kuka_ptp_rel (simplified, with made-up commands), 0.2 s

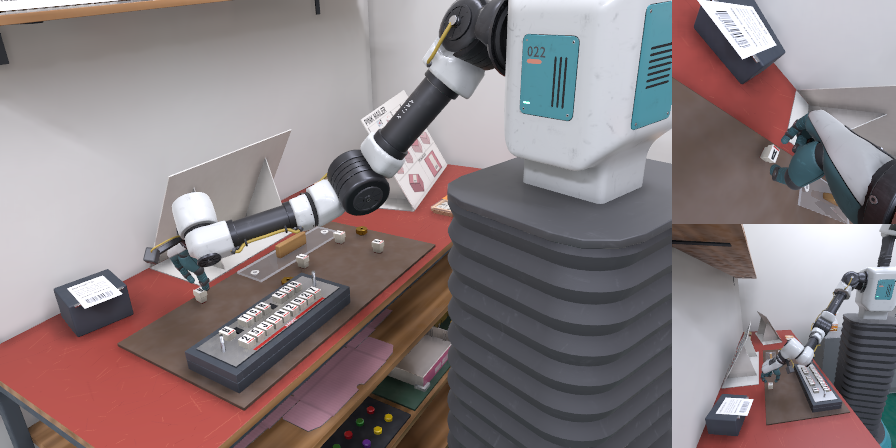R joints 24 28 55 -15 -78 64, 421 -587 60, -26 -6 -97, 22 -98 0, 23, tips 15 21 124, 15 73 125, 7 44 74, -10 40 66, -22 39 60. Torso joints 444. Base. Camera 736 485 637, -49 -77 -40, -83 56 -7

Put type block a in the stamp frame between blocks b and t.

PTP_REL {A1 0.62, A2 -0.68, A3 -3.59, A4 -0.96, A5 2.87, A6 1.02}
GRIP(18.2)
SET_thumb({thumb_x 0.8, thumb_y 4.3, thumb_z 0.0})
SET_index({index_x 0.0, index_y -4.5, index_z -0.3})
